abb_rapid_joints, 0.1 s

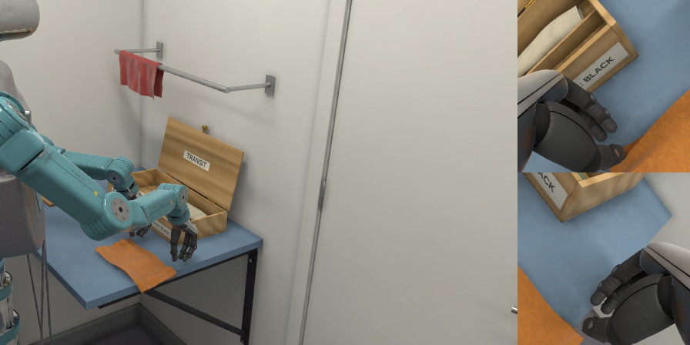R joints 43 7 -53 61 28 -63 19, 512 -57 841, -23 -10 -97, 89 37 -25, 15, tips 15 32 124, 21 61 125, 4 62 125. L joints 29 19 -50 88 11 -82 64, 443 128 840, -24 -7 -97, -93 -28 25, 15, tips 15 -32 124, 21 -62 125, 4 -62 125. Torso joints 424. Base. Camera -52 -1382 1675, 49 80 -36, 87 -49 9
T_ROB_R: MoveAbsJ [43.2,6.8,-52.9,60.9,27.7,-63.4,18.8], vmax, fine, tool0;
T_ROB_R: g_MoveTo 15.0;
T_ROB_R: Set_thumb [14.9,31.6,124.4];
T_ROB_R: Set_index [21.1,61.5,125.3];
T_ROB_R: Set_middle [4.1,61.9,125.2];
T_ROB_L: MoveAbsJ [28.8,18.7,-49.7,88.5,11.3,-81.8,63.6], vmax, fine, tool0;
T_ROB_L: g_MoveTo 14.9;
T_ROB_L: Set_thumb [14.9,-31.8,124.2];
T_ROB_L: Set_index [21.1,-61.7,125.3];
T_ROB_L: Set_middle [4.4,-61.8,125.2];
Set_torso [424.3];
Set_base [0.0,0.0,0.0];

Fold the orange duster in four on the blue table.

T_ROB_R: MoveAbsJ [43.0,7.2,-52.8,61.8,27.5,-63.3,19.0], vmax, fine, tool0;
T_ROB_R: g_MoveTo 15.3;
T_ROB_R: Set_thumb [14.8,31.1,124.5];
T_ROB_R: Set_index [21.2,61.9,125.4];
T_ROB_R: Set_middle [4.1,62.2,125.2];
T_ROB_L: MoveAbsJ [28.7,18.9,-49.8,89.0,10.7,-81.7,63.8], vmax, fine, tool0;
T_ROB_L: g_MoveTo 15.5;
T_ROB_L: Set_thumb [14.8,-31.0,124.6];
T_ROB_L: Set_index [21.2,-62.2,125.3];
T_ROB_L: Set_middle [4.4,-62.0,125.3];
